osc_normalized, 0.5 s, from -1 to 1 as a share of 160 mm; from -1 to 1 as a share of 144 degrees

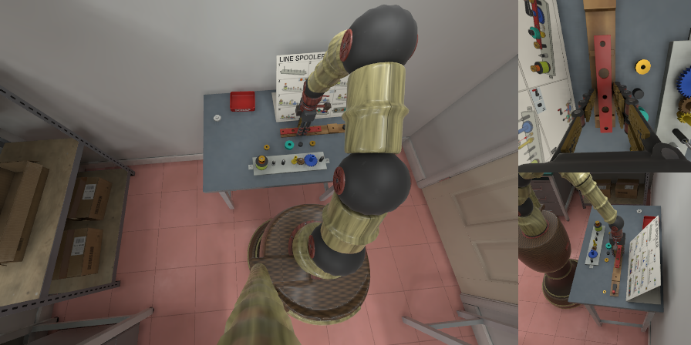R 585 -39 32, 0 0 -100, -100 -5 0, 37. Camera 34 189 895, 36 -2 -93, -4 -100 0

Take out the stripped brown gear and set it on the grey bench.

[0.001, 0.003, 0.083, 0.003, 0.000, 0.000, 0.54]
